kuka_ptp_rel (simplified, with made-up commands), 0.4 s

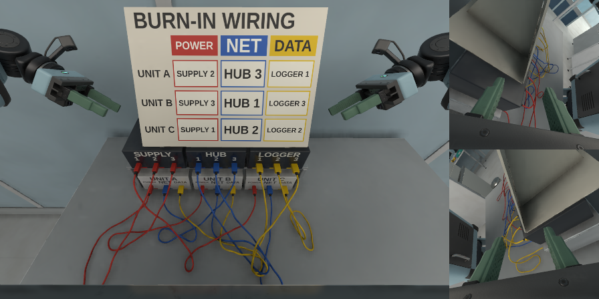R joints 111 54 -88 69 148 -90 -53, 533 -278 273, -20 83 -52, 87 -9 -48, 56. L joints 110 52 -86 66 147 -91 -54, 540 280 278, -20 -83 -52, -88 -8 47, 56. Torso joints 453. Base. Head 0 48. Camera 165 0 546, 67 0 -74, 0 -100 0

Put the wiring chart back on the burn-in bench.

R: PTP_REL {A1 -3.07, A2 -4.70, A3 4.31, A4 -5.09, A5 0.17, A6 -4.20, A7 -0.73}
L: PTP_REL {A1 -1.18, A2 -4.98, A3 0.97, A4 -5.70, A5 2.30, A6 -3.87, A7 -1.54}
SET_base({forward 0.3, left 0.1, turn_left 0.00})
